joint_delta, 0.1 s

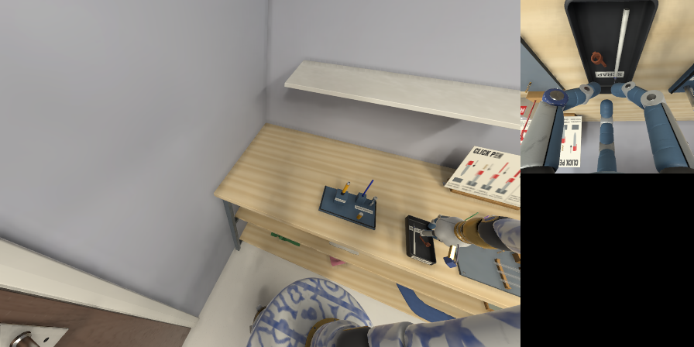R joints 58 29 29 114 6 16 -99, 519 -240 72, 47 -2 -88, 47 85 24, 18, tips 0 -19 147, 13 7 147, -15 8 147. Torso joints 453. Base. Camera 12 183 695, 61 28 -74, 41 -91 0

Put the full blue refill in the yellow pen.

R445468463467483577549518t500493500i508505500m493504500 B500500500
